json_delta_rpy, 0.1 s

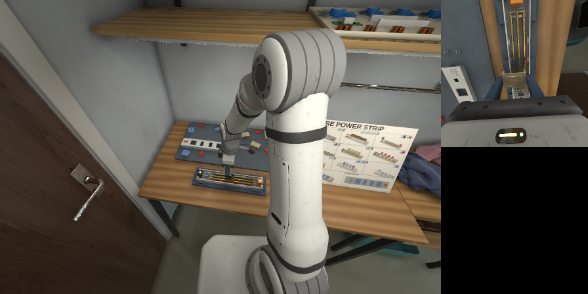R 450 134 97, 0 1 -100, -99 12 0, 50. Base. Camera 1 153 726, 67 2 -74, 4 -100 0

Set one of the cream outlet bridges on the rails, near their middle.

{"arm": {"position": {"x": -2.0, "y": 0.1, "z": -6.8}, "rotation": {"roll": -0.1, "pitch": 0.2, "yaw": -0.3}, "grip": 0.37}}
